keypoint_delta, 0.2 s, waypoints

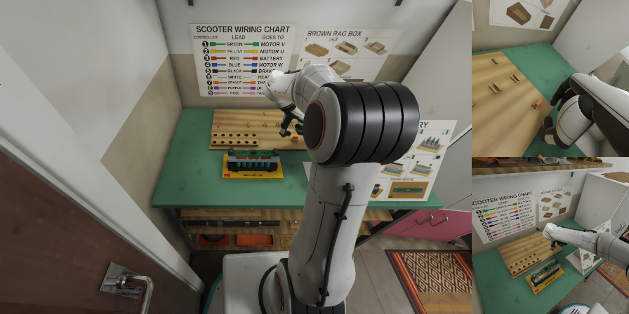R 259 559 622, -1 100 -1, 97 1 26, 17, tips 24 39 154, 24 93 156, 9 61 105, -14 57 93, -30 55 84. Base. Camera 635, 0 75 66, 100 0 0

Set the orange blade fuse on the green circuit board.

R520519527505501508499500493t500500500i500500500m500500500r500500500l500500500 B500500500
